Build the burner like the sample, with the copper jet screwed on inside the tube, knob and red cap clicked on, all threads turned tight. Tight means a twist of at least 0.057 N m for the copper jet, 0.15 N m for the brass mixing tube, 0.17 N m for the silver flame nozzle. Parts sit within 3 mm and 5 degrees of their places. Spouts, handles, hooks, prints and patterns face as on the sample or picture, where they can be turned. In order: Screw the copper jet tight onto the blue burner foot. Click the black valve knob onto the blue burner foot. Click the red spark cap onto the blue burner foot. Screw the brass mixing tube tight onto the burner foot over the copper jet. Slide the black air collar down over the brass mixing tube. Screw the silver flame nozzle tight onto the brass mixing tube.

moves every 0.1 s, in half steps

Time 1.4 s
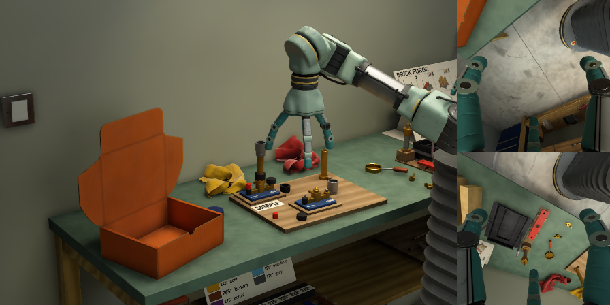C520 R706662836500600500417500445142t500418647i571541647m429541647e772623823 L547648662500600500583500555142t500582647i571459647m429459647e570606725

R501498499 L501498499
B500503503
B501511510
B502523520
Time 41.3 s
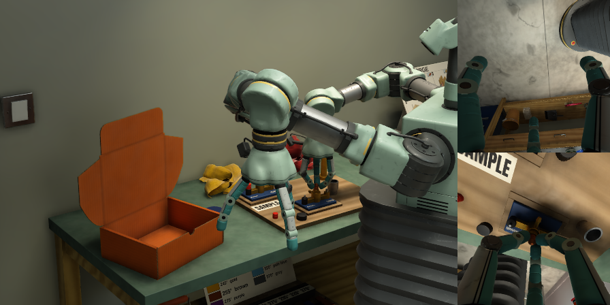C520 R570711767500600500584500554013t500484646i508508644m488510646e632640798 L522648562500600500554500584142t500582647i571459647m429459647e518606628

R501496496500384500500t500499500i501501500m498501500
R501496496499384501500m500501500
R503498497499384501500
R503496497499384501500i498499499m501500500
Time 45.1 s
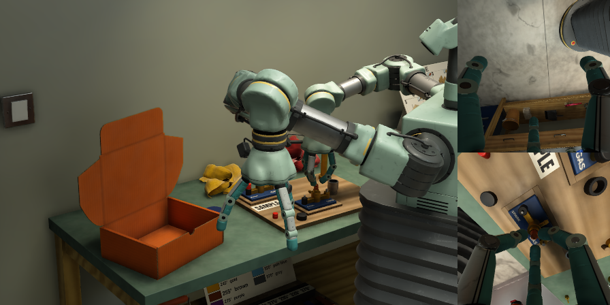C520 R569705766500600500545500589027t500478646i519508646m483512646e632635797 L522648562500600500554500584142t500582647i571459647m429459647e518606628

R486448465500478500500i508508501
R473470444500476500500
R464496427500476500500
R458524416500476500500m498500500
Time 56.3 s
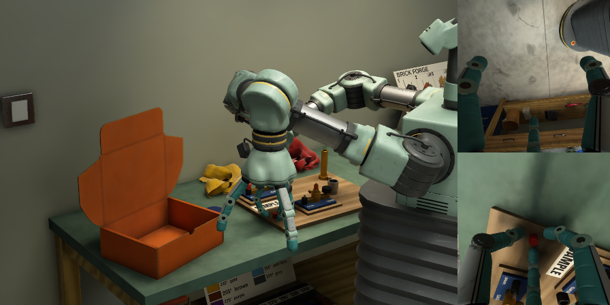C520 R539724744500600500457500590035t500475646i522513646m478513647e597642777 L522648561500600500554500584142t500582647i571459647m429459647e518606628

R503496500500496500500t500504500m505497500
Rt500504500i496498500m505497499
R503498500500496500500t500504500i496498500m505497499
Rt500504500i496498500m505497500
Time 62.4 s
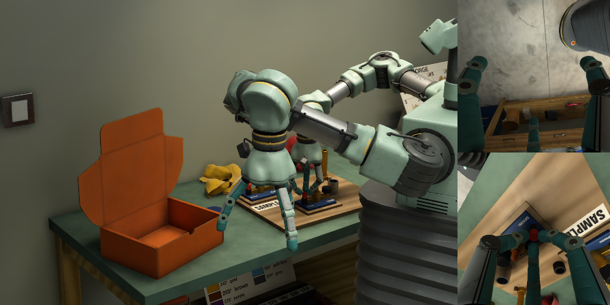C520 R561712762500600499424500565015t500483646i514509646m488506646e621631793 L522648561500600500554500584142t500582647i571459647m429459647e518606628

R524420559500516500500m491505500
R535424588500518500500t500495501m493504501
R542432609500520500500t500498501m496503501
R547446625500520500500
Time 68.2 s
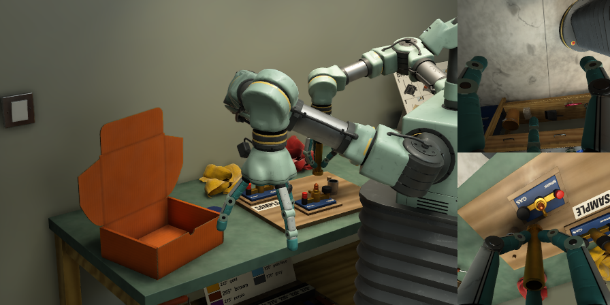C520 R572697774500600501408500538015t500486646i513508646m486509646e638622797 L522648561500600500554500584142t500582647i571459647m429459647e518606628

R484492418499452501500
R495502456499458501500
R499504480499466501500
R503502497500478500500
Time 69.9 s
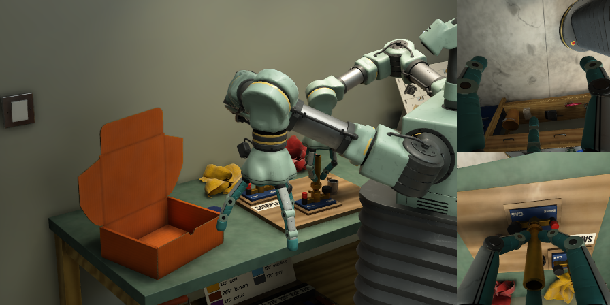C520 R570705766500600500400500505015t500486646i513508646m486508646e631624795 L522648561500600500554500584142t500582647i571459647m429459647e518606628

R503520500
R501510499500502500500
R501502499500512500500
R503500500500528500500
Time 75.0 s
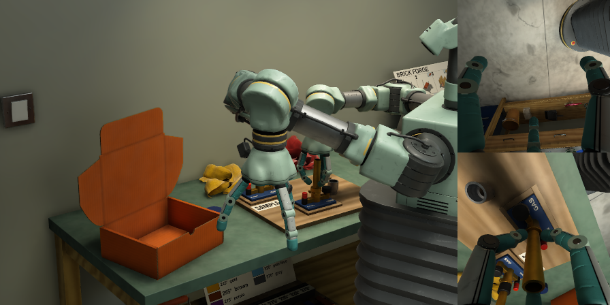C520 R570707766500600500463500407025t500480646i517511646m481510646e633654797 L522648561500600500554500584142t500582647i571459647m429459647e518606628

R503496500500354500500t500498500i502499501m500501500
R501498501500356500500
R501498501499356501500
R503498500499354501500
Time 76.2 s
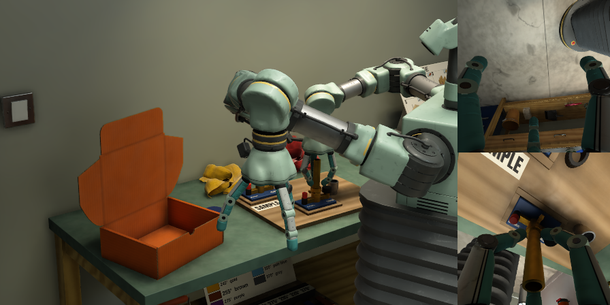C520 R570707766500600500574500567027t500479647i518510647m481511647e632637797 L522648561500600500554500584142t500582647i571459647m429459647e518606628

R503498500499354501500
R503498500500354500500
R503498500500354500500
R503496500500356500500
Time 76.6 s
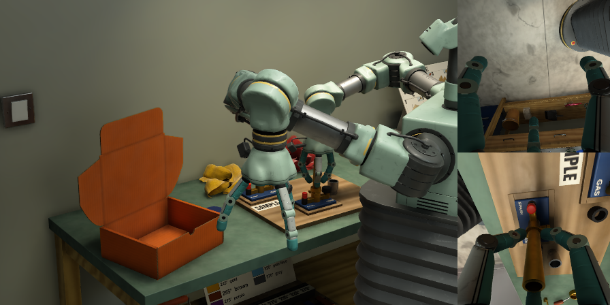C520 R570707766501600500493500600027t500479647i518510647m481511647e631632797 L522648561500600500554500584142t500582647i571459647m429459647e518606628

R503498500499354501500
R501498499499354501500
R503498500499354501500
R503496500500356500500
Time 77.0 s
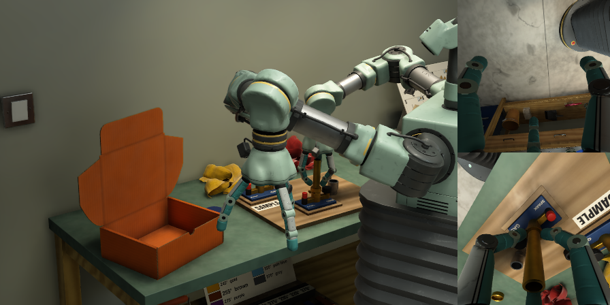C520 R570707766500600499418501557027t500479647i518510647m481511647e631628796 L522648561500600500554500584142t500582647i571459647m429459647e518606628

R503496500500358500500
R501498499500394500500
hold
R503498500500482500500
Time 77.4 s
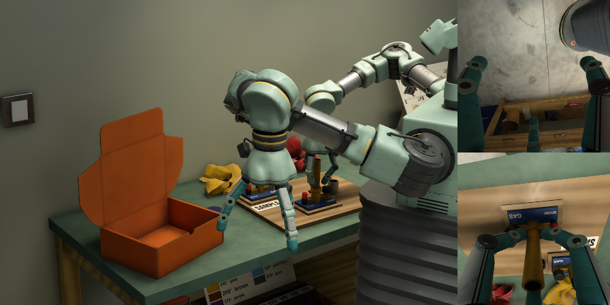C520 R570707766500600500400500503027t500479647i518510647m481511647e630625795 L522648561500600500554500584142t500582647i571459647m429459647e518606628

hold
R503498500500500500500
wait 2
R503496500500502500500t500505500i495498500m504497500
R503494500501506501500
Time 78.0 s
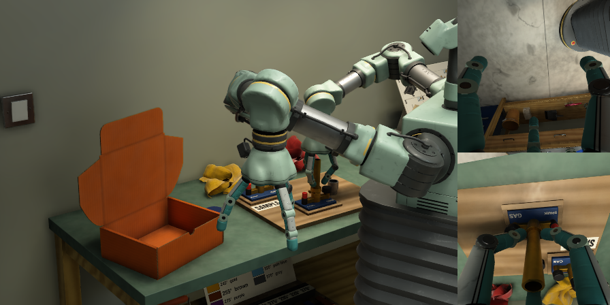C520 R570707766501600500400501503025t500480647i518510647m482511647e630625795 L522648561500600500554500584142t500582647i571459647m429459647e518606628

R503494500500512503500t500505500i495497500m504497500
R503496500499524501500t500505500i495497500m505497500
R503498500500562500500t500501500i499499499
R503498500500604500500t500503498i495497497m504498498
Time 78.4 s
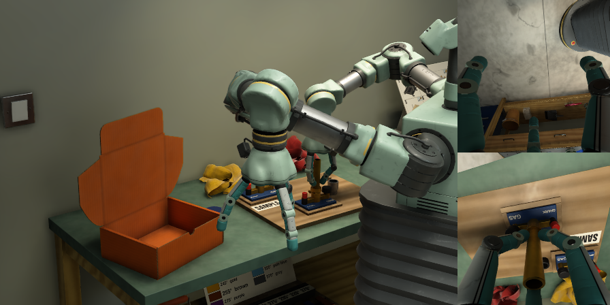C520 R570707766500600500402500519017t500484647i514508648m486509648e631626796 L522648561500600500554500584142t500582647i571459647m429459647e518606628

R503498500500634500500t500508496i488494493m510494494
R503498500500642500500t500513493i482491490m514490490
R503496500500644500500t500513494i482491490m515490491
R501496499500644500500t500514493i481491489m516489490
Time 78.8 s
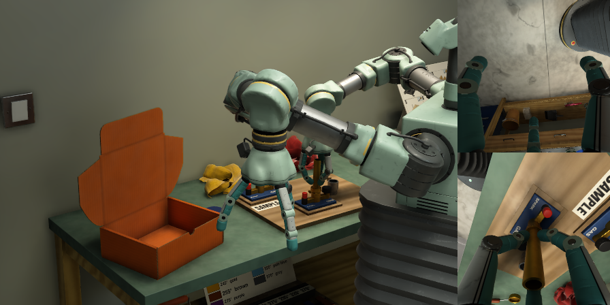C520 R570707766500600500439500579015t500485646i514507647m487508646e631630796 L522648561500600500554500584142t500582647i571459647m429459647e518606628

R503496497500646500500
R504496498500646500500
R503496500500644500500
R503496500500644500500
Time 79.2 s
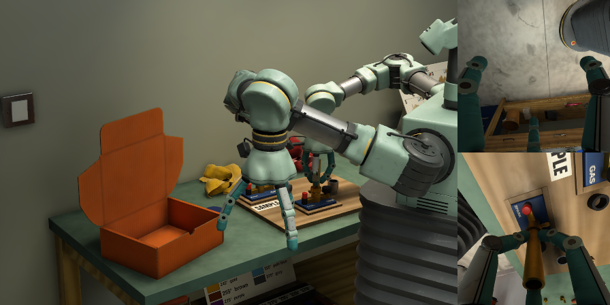C520 R570707766500600500524500597014t500485646i513507647m487508646e632634797 L522648562500600500554500584142t500582647i571459647m429459647e518606628

R503496500500644500500
R503496500500646500500
R503496500500646500500
R503496500500646500500
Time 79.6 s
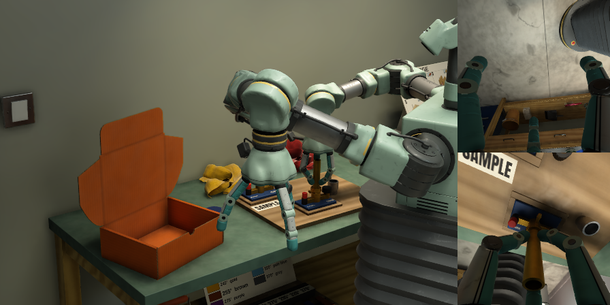C520 R570707766500600499595500533014t500485646i513507647m487508646e633639798 L522648561500600500554500584142t500582647i571459647m429459647e518606628

R504498498500644500500
R504496498500644500500
R503496500500644500500
R501496499500644500500
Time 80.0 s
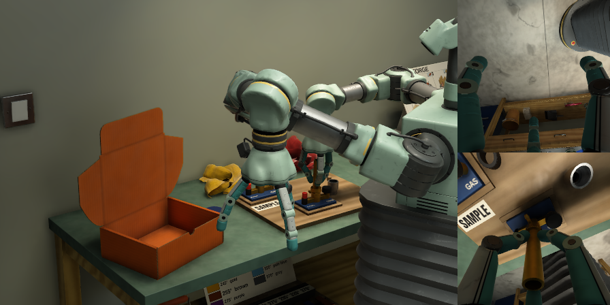C520 R570707766500600500585500447014t500485646i513507647m487508646e633644798 L522648561500600500554500584142t500582647i571459647m429459647e518606628

R501498499500644500500
R501498499500644500500
R503496500500644500500
R503496500499644499500
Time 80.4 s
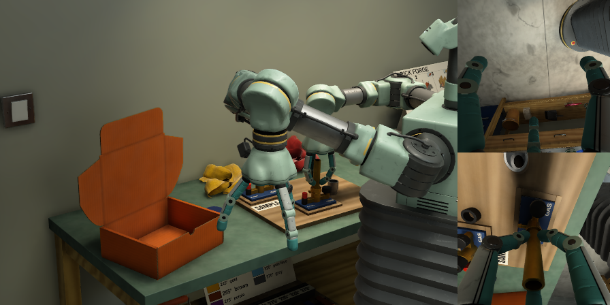C520 R570707766500600500513500401014t500485646i513507647m487508646e633650798 L523648561500600500554500584142t500582647i571459647m429459647e518606628

R501498499499646499500
R501498499500646500500
R503496500500644500500
R503496500500644500500
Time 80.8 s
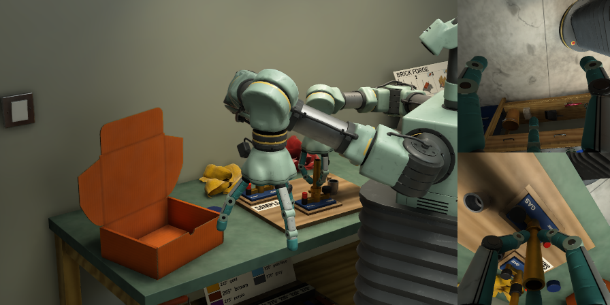C520 R570707766500600500431500428014t500485646i513507647m487508646e633657797 L522648561500600500554500584142t500582647i571459647m429459647e518606628

R503498500500644500500
R501498499500636500500
R503496500500596500500
hold
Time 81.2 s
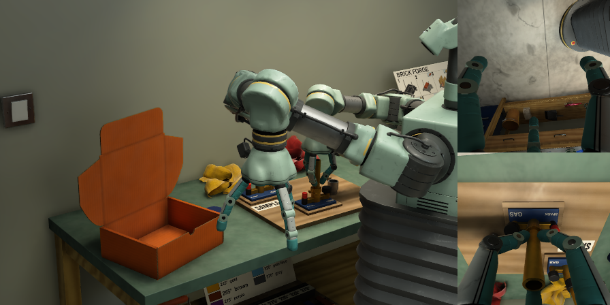C520 R570707766500600500400500501014t500485646i513507646m487508646e633663795 L522648561500600500554500584142t500582647i571459647m429459647e518606628

R503496500t500511494i484492491m513490491
hold
R503498500500500500500
Rt500509496i488494494m511493494
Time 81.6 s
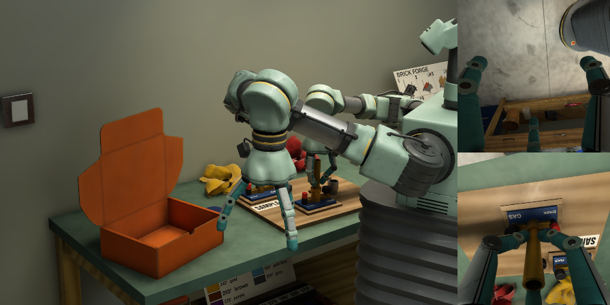C520 R570707766500600500400500506014t500485646i513508646m486507646e633663795 L522648561500600500554500584142t500582647i571459647m429459647e518606628

R503496500500494500500t500503499i496498498m504498498
R503496500500482500500t500499500i501500500m500501500
R503496500500440500500t500498500i502501500m498501500
R503498500500398500500t500497500i503501500m498501500
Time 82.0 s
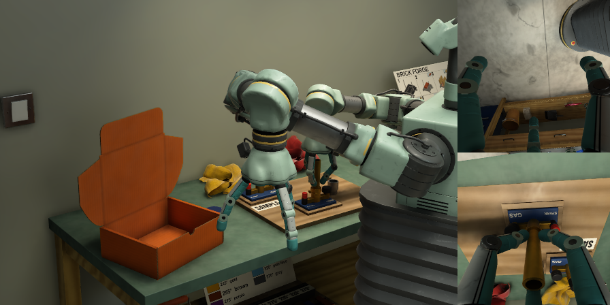C520 R570707766500600500400500494018t500483646i514509647m485508646e633662796 L522648561500600500554500584142t500582647i571459647m429459647e518606628

R503496500500366500500t500497500i503501500m497502500
R504498498500358500500
R503496500500356500500i502501500
R503498500500356500500t500499500
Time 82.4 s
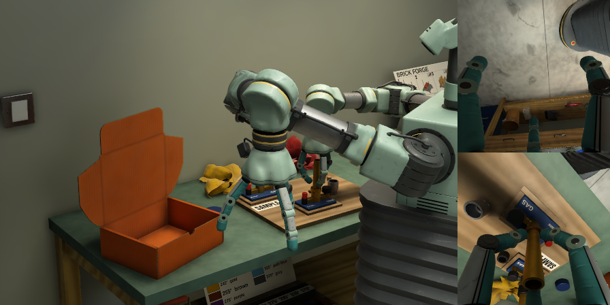C520 R570707766500600500438500421024t500480646i517510647m482510646e633655797 L522648561500600500554500584142t500582647i571459647m429459647e518606628

R503496500500356500500t500499500
R503498500500356500500m500501500
R501496499500356500500
R501498499499356501500
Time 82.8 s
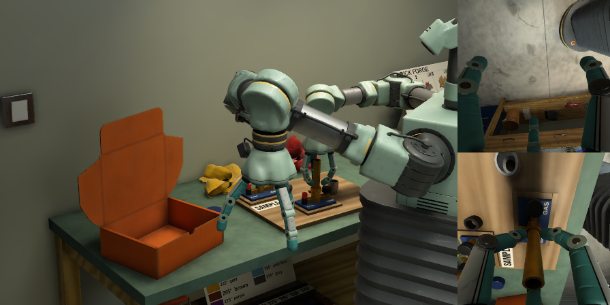C520 R570707766501600500522500402026t500479646i518510647m482511647e633649798 L522648561500600500554500584142t500582647i571459647m429459647e518606628

R501496499499356501500
R503498500500356500500
R503496500500356500500
R503498500500354500500
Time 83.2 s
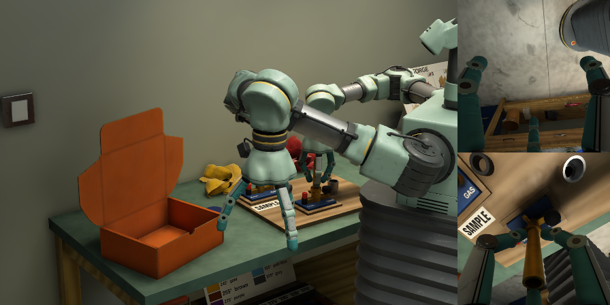C520 R570707766501600500590500456026t500479646i518510647m482511647e633643798 L522648561500600500554500584142t500582647i571459647m429459647e518606628

R503498500499356501500
R503498500500356500500
R503496500500356500500
R501496499500354500500
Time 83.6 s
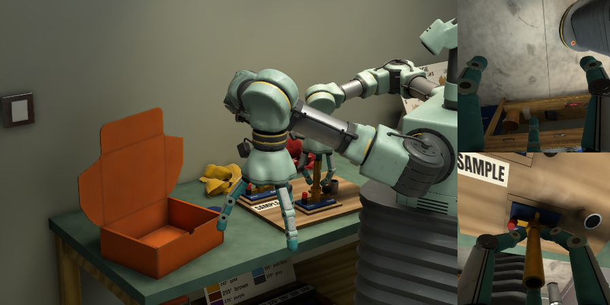C520 R570707766500600500591499542026t500479646i518510647m482511647e632638798 L522648561500600500554500584142t500582647i571459647m429459647e518606628

R503498500499356501500
R503498500499356501500
R503498500500356500500
R503498500500354500500
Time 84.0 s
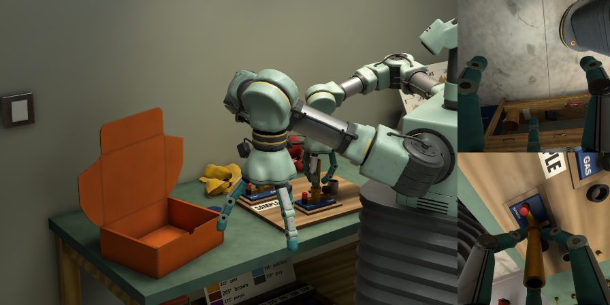C520 R570707766500600500525500597026t500479646i518510647m482511647e632633797 L522648561500600500554500584142t500582647i571459647m429459647e518606628

R503498500500356500500
R503496500500356500500
R501496499500356500500
R501496499500354500500
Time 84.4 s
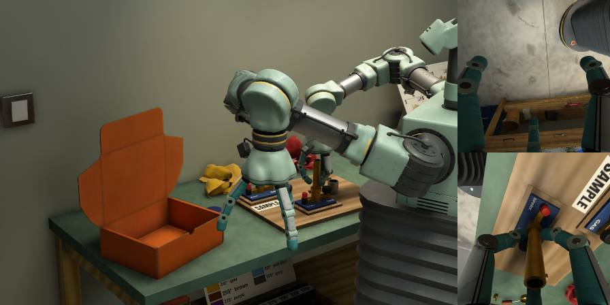C520 R570707766500600500440500580026t500479646i518510647m482511647e631629796 L522648561500600500554500584142t500582647i571459647m429459647e518606628

R503498500500356500500
R503498500500364500500
R503498500500406500500
R503498500500452500500
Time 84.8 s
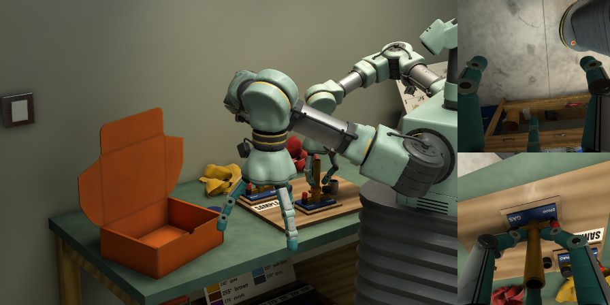C520 R570707766500600500401500512026t500479646i518510647m482511647e630625795 L522648561500600500554500584142t500582647i571459647m429459647e518606628

hold
hold
hold
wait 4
Rt500505500i495497500m504497500
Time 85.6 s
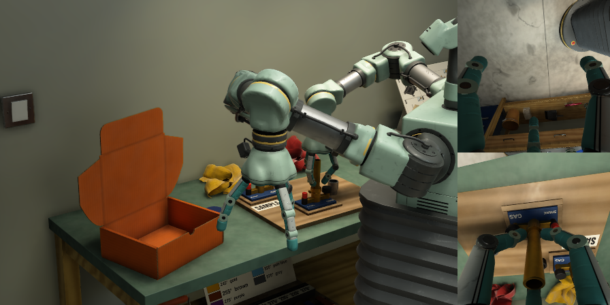C520 R570707766500600500400500506026t500479646i518510647m482511647e630625795 L522648561500600500554500584142t500582647i571459647m429459647e518606628

R503500500500502500500
R501500501499504499500t500505500i495497500m504497500
R501498501500506500500t500505500i495497499m505497500
R503498500500512500500t500501499i497499498m502499499
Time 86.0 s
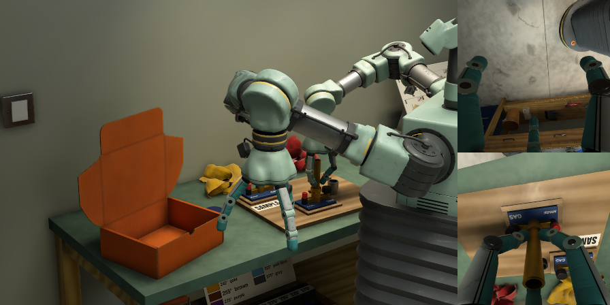C520 R570707766500600500400500509017t500484647i514508648m485508647e630625795 L522648561500600500554500584142t500582647i571459647m429459647e518606628

R503498500500520500500t500506497i491495495m508496496
R503500500500540500500t500511494i484492491m514492491
R503498500500564500500t500514493i481490489m518489489
R503498500500594500500m517489490
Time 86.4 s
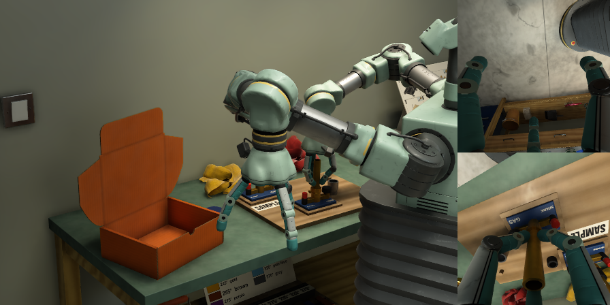C520 R570707766501600500407501536014t500485646i513507647m487508646e630626796 L522648561500600500554500584142t500582647i571459647m429459647e518606628

R503496500500618500500m516489490
R503498500500632500500
R503498500500636500500
R503498500500638500500
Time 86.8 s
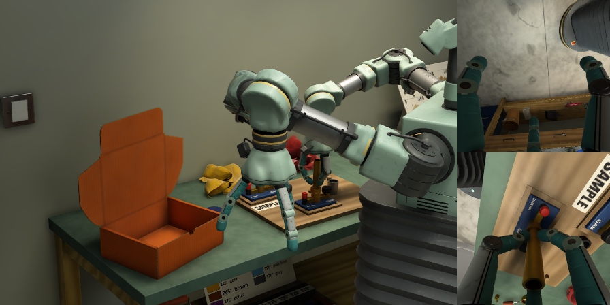C520 R570707766500600499460501592014t500485646i513507647m487508646e631630796 L522648561500600500554500584142t500582647i571459647m429459647e518606628

R503498500500638500500
R503498500501638499500
R503496500501638499500
R503498500501638499500
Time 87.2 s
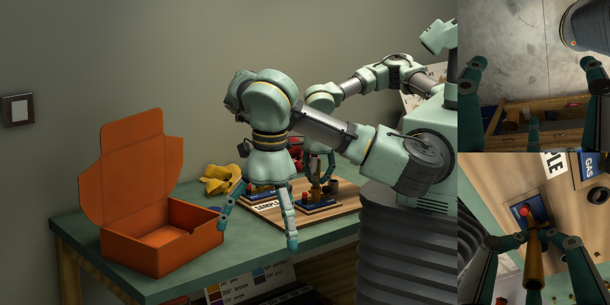C520 R570707766501600499543500590014t500485646i513507647m487508646e632634797 L522648561500600500554500584142t500582647i571459647m429459647e518606628

R506498500501638501500
R506498500501638501500
R504498498500638500500
R504498498500638500500i481492489
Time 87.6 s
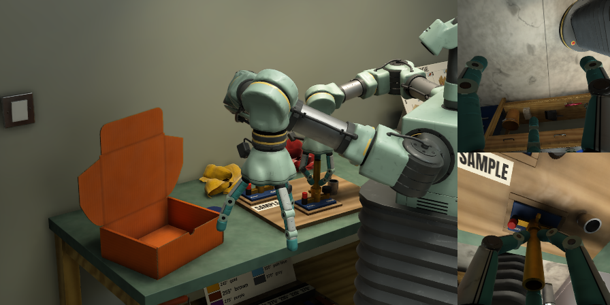C520 R570707766500600500596500527014t500485646i513507646m487508646e633639798 L522648561500600500554500584142t500582647i571459647m429459647e518606628

R503498500500638500500
R504498498500638500500
R504498498500638500500
R504498498500638500500t500509496i487495493m511493494
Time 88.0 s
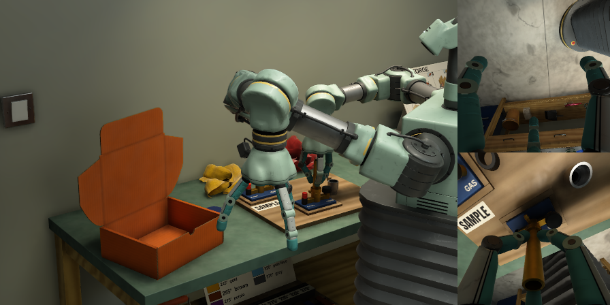C520 R570707766500600500584500446014t500485646i513507646m486507646e633644798 L522648561500600500554500584142t500582647i571459647m429459647e518606628

R503498500499638499500t500510495i485494492m512492493
R503498500499638499500t500512494i483493491m514491492
R503498500500638500500t500514493i482492490m516490490
R501498499501636499500t500509496i487494494m511493494
